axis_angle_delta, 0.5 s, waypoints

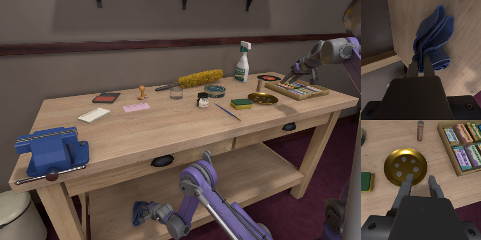R 412 -426 1019, 62 -33 -71, -47 -88 0, 32. L 611 304 357, 77 14 -62, -61 -11 -78, 9. Camera -99 538 1307, 74 -48 -47, -54 -84 1

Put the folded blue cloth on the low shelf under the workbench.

right position: 0.0 0.0 0.0
left position: -3.1 2.7 -3.7; rotation: -0.03 0.34 -0.94 11.3; gripper: 0.4
